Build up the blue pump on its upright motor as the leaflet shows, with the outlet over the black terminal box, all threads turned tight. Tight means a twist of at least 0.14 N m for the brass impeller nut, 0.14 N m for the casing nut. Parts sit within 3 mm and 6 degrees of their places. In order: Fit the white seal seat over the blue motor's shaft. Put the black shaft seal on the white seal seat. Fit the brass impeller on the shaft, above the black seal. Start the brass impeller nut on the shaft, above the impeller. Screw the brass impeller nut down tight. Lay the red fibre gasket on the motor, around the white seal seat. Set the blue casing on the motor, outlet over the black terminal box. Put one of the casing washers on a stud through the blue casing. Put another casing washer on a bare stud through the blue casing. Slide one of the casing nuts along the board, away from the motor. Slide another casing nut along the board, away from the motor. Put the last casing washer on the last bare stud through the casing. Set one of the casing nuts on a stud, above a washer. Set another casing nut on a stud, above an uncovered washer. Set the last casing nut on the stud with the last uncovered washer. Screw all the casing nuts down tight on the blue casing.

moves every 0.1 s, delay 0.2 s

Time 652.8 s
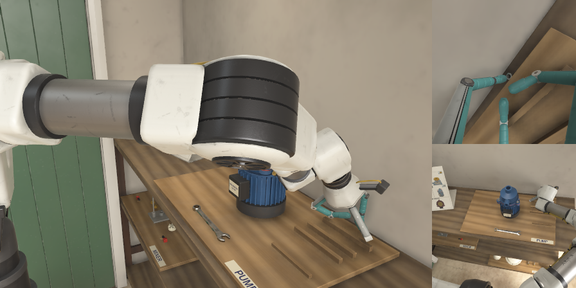C518 R588612430549579537432561460008t500500700i513508646m486508646e505518333

R504498489
R505499488
R506498487e498506492
R506498486e498508491
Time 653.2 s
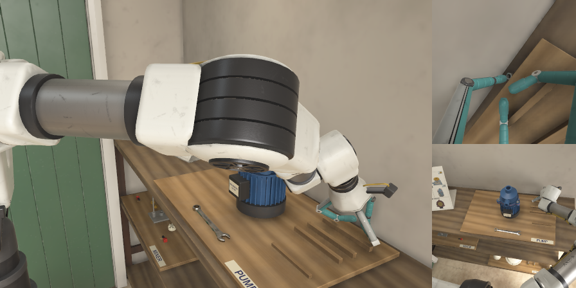C518 R590611426549579537432561460008t500500700i513508646m486508646e504518331

R506499485e498510491
R506499485e498506493
R506498485
R506498485
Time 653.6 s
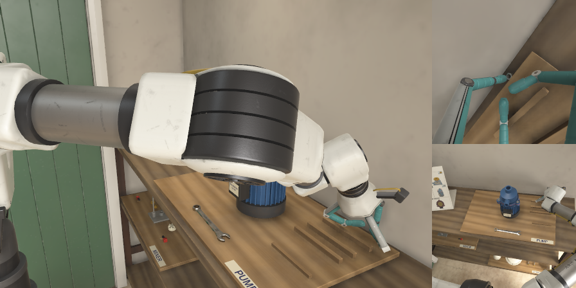C518 R593612421549579537432561460008t500500700i513508646m486508646e503520327

R506499485
R506499485
R506498486
R506498486
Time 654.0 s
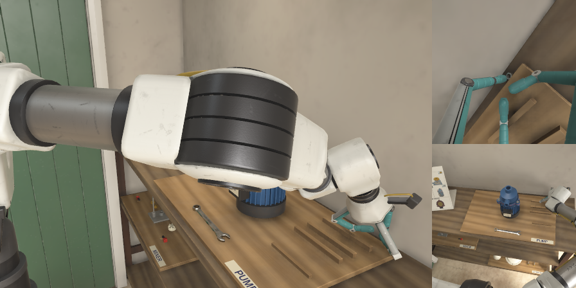C518 R596612415549579537432561460008t500500700i513508646m486508646e502520325

R505498487
R505499488
R504498490
R504499490
